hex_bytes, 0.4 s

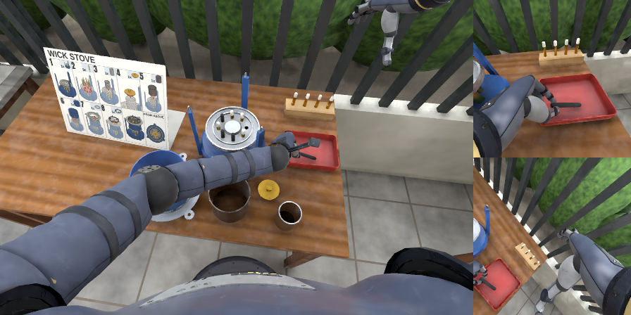R 310 343 513, 0 100 0, -22 0 98, 96, tips 15 -34 109, 21 126 110, 4 127 111, -13 128 107, -30 122 87. L 207 679 414, 53 85 4, 9 0 -100, 1, tips 15 -35 124, 16 -57 125, 7 -45 63, -10 -43 56, -22 -41 51. Base. Head -5 60. Camera 737, 0 87 50, 100 0 0

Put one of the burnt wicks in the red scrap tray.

8008008008008008000008008008008008008008008008008008008008008008007EB7FC810800800800F157E58A78277EE769827800800800800800800800800800800800800800800
